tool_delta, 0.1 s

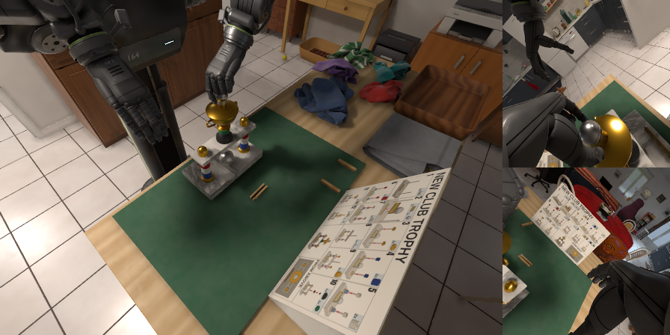R -195 302 342, -7 100 4, 77 7 -63, 81, tips 13 -13 102, 18 92 103, 3 92 104, -11 92 101, -23 89 85. L -61 344 489, 2 100 2, 63 -2 78, 25, tips 14 -14 104, 12 -66 106, 6 -37 55, -8 -35 49, -18 -35 44. Base. Camera 657, 2 79 61, 100 -3 0

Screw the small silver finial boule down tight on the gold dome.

R500500500t500499499i500500500m500500500r500500500l500500499 L502499498503501441502t500501500i500499500m499500505r500501505l501502504 B500500500
